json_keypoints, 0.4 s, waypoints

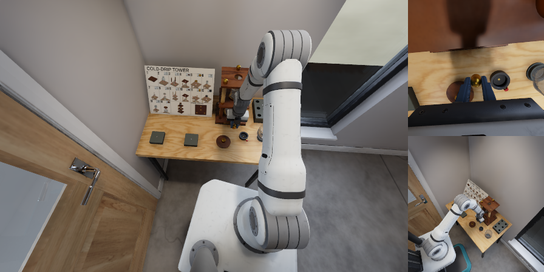R 552 141 80, 0 0 -100, 19 -98 0, 22. Camera -11 169 844, 50 14 -85, 27 -96 0
{"arm": {"points": [552.0, 140.6, 199.8, 548.3, 161.3, 79.8, 556.4, 120.3, 79.8]}}

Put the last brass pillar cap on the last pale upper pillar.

{"arm": {"points": [560.5, 124.0, 347.6, 556.7, 142.6, 227.6, 564.1, 105.3, 227.6]}}
